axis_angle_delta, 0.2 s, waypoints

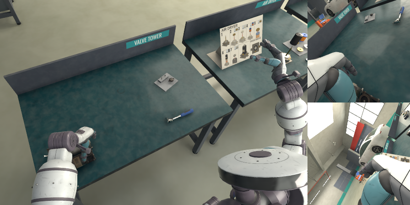R 561 -551 447, 96 27 10, 27 -96 4, 119, tips 21 -14 152, 30 130 154, 6 130 155. L 733 364 115, -9 6 -99, -68 72 10, 78, tips 22 11 152, 21 -120 155, 8 -54 93. Base. Camera 209 401 1134, 45 -37 -81, -58 -81 5

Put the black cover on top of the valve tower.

right position: 0.0 -0.1 0.0
left position: 2.6 -9.5 0.5; rotation: 0.54 -0.84 -0.11 4.6; gripper: 5.3; thumb: 0.0 -1.8 0.1; index: 0.0 1.9 0.0; middle: 0.0 0.0 0.0
base: 0.0 -0.1 0.0
